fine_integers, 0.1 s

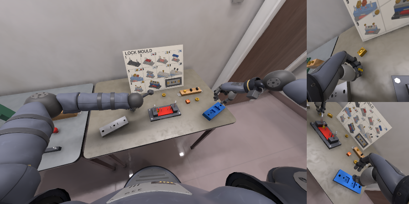R 460 -391 142, 0 0 -100, 86 51 0, 17, tips 15 31 125, 24 63 126, 6 63 125, -10 40 66, -21 40 59. L 520 100 23, 0 0 -100, -82 -57 0, 2, tips 14 -39 125, 24 -57 126, 6 -54 125, -10 -40 65, -21 -39 59. Camera 126 -6 565, 63 -5 -77, -7 -100 0
45953,-39112,14223,15493,27324,70,1712,1542,3070,12451,2359,6293,12555,636,6271,12547,-984,4029,6581,-2112,3952,5933,51989,9976,2258,27822,-14535,74,196,1413,-3853,12479,2428,-5706,12619,603,-5393,12523,-976,-4013,6542,-2144,-3935,5905

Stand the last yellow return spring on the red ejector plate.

45953,-39113,14223,15493,27323,69,1736,1519,3037,12434,2354,6308,12559,638,6264,12550,-987,4035,6519,-2087,3954,5947,52000,9964,2345,27823,-14533,71,0,1513,-4853,12179,2228,-4906,12419,601,-5234,12388,-977,-4011,6299,-2044,-3935,5605
